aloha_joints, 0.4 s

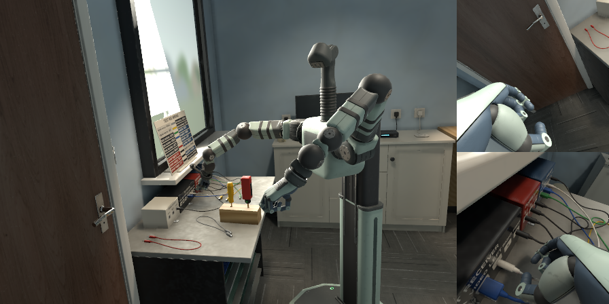R joints 93 47 52 59 63 15 66, 547 -546 66, 56 -10 -83, -55 -78 -28, 9, tips 14 24 91, 15 55 91, 5 36 62, -8 34 55. L joints 169 34 -23 108 -7 -26 -39, 477 381 306, -3 -17 -99, -99 16 0, 13, tips 14 -21 91, 14 -58 92, 6 -37 62, -8 -34 56. Torso joints 733. Base. Camera 837 1227 739, -26 -93 -25, -96 28 -8
[2.956, 0.592, -0.398, 1.876, -0.122, -0.448, -0.677, 0.17, 0.014, -0.021, 0.091, 0.014, -0.058, 0.092, 0.006, -0.037, 0.062, -0.008, -0.034, 0.056, 1.623, 0.823, 0.915, 1.035, 1.092, 0.267, 1.156, 0.11, 0.014, 0.024, 0.091, 0.015, 0.055, 0.091, 0.005, 0.036, 0.062, -0.008, 0.034, 0.055, 0.733, 0.000, 0.000, 0.000]

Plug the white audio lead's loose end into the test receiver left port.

[2.954, 0.592, -0.397, 1.874, -0.122, -0.449, -0.676, 0.17, 0.014, -0.021, 0.091, 0.014, -0.058, 0.092, 0.006, -0.036, 0.062, -0.009, -0.034, 0.056, 1.764, 0.998, 0.973, 1.437, 1.302, 0.421, 1.328, 0.11, 0.014, 0.024, 0.091, 0.014, 0.055, 0.092, 0.005, 0.036, 0.063, -0.008, 0.034, 0.055, 0.733, 0.000, 0.000, 0.000]
